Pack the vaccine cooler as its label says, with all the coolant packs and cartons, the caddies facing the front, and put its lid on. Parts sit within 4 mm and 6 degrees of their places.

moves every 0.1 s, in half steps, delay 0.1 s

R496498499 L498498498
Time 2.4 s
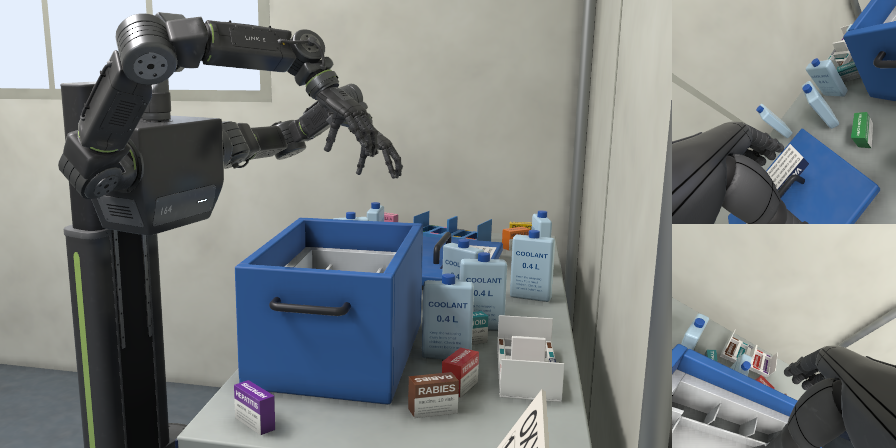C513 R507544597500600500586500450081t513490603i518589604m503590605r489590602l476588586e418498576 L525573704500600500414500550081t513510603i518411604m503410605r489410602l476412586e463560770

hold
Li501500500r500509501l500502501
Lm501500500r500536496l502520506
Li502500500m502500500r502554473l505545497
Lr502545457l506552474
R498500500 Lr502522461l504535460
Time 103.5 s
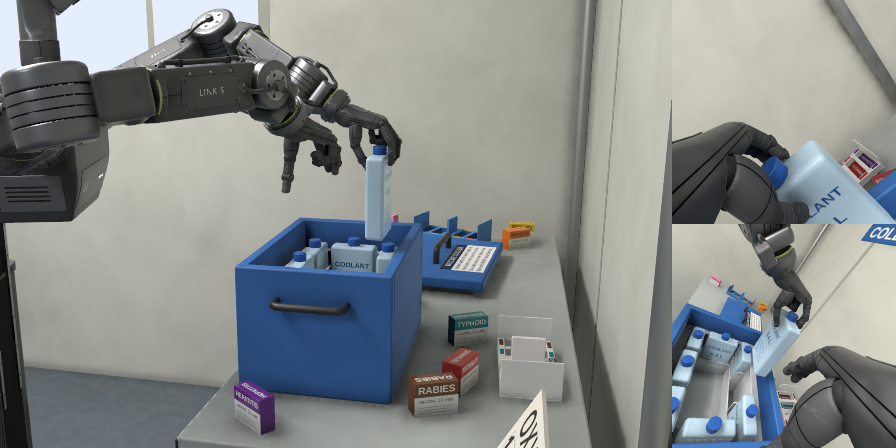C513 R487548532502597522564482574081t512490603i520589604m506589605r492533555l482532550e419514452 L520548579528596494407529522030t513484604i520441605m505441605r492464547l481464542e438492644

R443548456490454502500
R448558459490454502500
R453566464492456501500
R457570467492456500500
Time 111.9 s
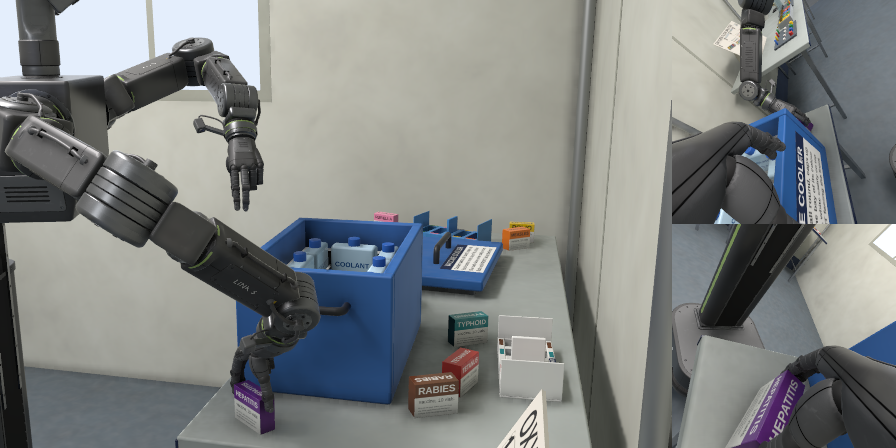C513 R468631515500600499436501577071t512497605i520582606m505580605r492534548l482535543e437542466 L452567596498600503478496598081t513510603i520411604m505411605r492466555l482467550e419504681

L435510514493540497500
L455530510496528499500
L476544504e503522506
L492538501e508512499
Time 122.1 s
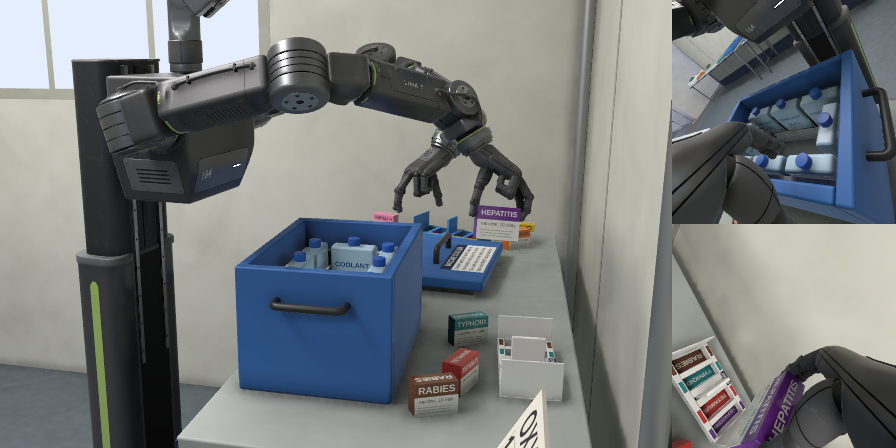C513 R574567558490597476599510497071t513497605i520582606m506580605r492535547l482535543e487508537 L547574611499600500590501543081t513510603i520411604m505411605r492466555l482467550e530508676

B536535455
B531530461
B525524469
B517517477
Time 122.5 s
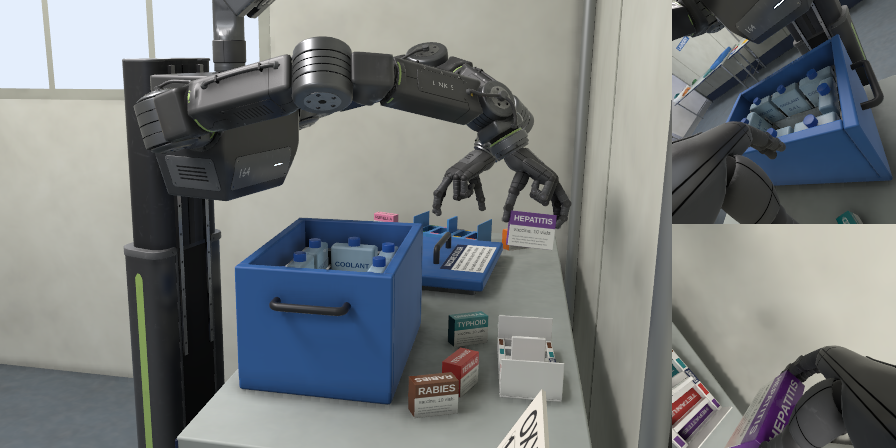C513 R584567547487597478598510485071t513497605i520582606m506580605r492535547l482535543e495507536 L564574602499600500595501532081t513510603i520411604m505411605r492466555l482467550e554508669

B510510487
hold
hold
hold
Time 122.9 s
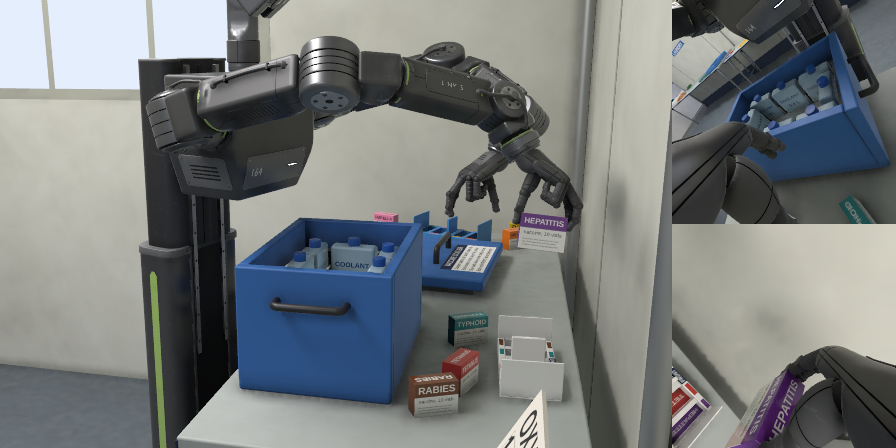C513 R586567544487597478598510482071t513497605i520582606m506580605r492535547l482535543e496507536 L566574600499600500595501530081t513510603i520411604m505411605r492466555l482467550e558508667

hold
hold
Rt499509501i500497500r499501500
hold
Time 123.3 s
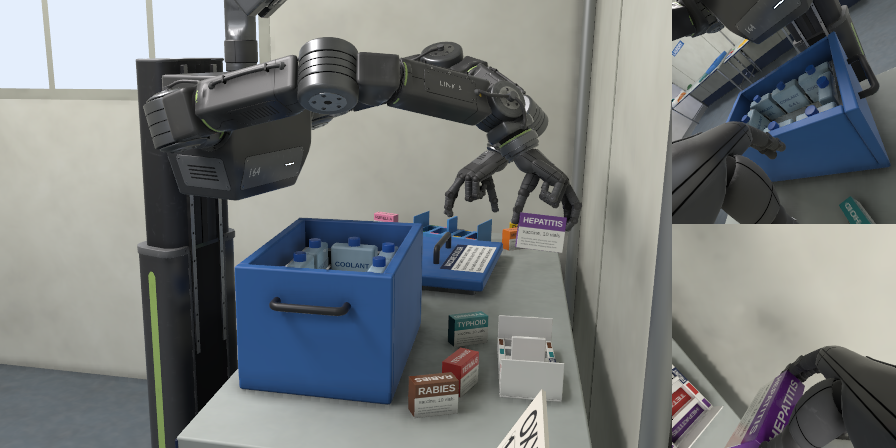C513 R585567545486597478598510483071t513497605i520582606m506580605r492535547l482535543e497508536 L566574600499600500595501530081t513510603i520411604m505411605r492466555l482467550e558508667

hold
hold
hold
hold
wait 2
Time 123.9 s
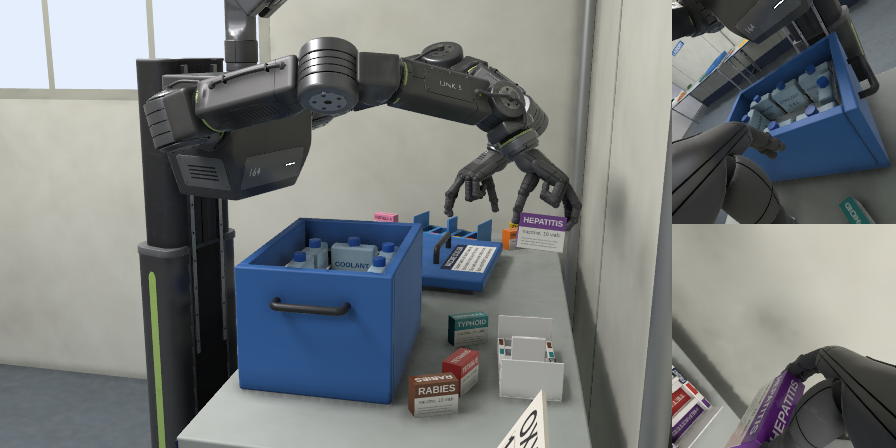C513 R585567545487597478598510483071t512498605i520581605m506580605r491536547l482535543e497508536 L566574600499600500595501530081t513510603i520411604m505411605r492466555l482467550e558508667

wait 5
R496502499 L496502499
R495520497 L497524496
R493544495 L497550493
R495576495 L497584493e513558483
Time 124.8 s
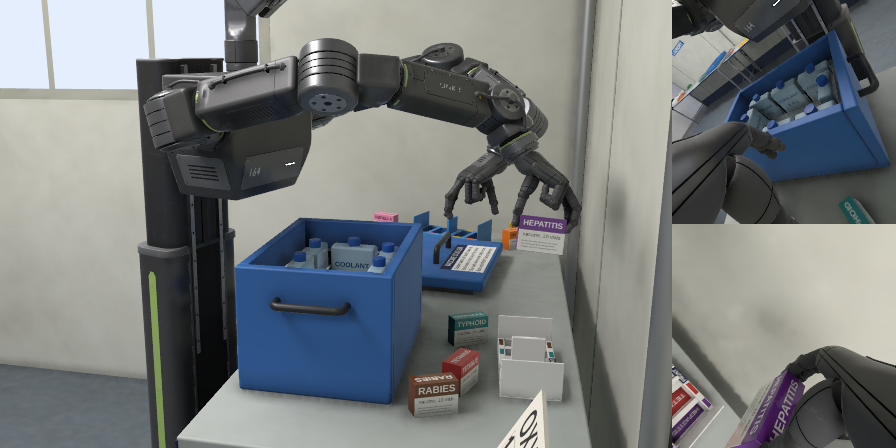C513 R585569544487597478598510483071t512498605i520581605m506580605r491536547l482535543e497508536 L566576600499600500595501530081t513510603i520411604m505411605r492466555l482467550e558509667

R495598495e511566496 L497606494e515568481
R495612497 L497622496e511574473
R496616499500502500500t501509501e510586500 L498626498500502498500e505580473
R496614499e512588508 L496624499e503586475
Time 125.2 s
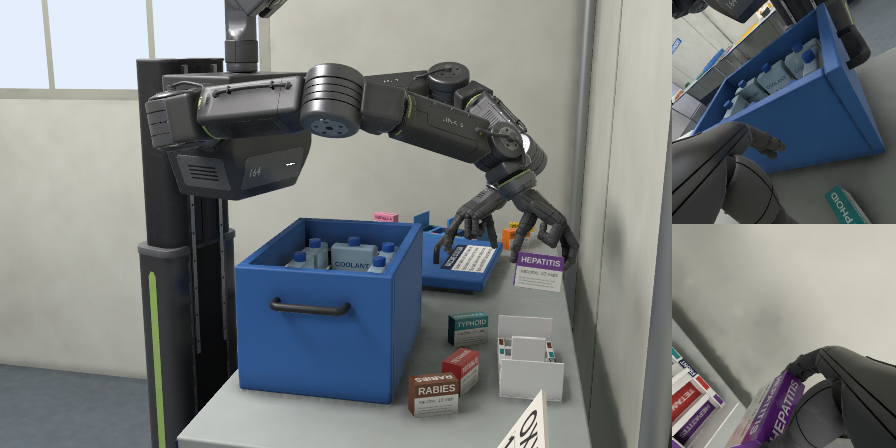C513 R585586544486597478598510483071t512498605i520581605m506580605r491536547l482535543e498517535 L566595599499600500595501530081t513510603i520411604m505411605r492466555l482467550e561519664

R496610501498502498500 L494618499e500582476
R496592501 L496600501e497568474
R496570501e505558515 L496578501e495552474
R496538501 L496546501
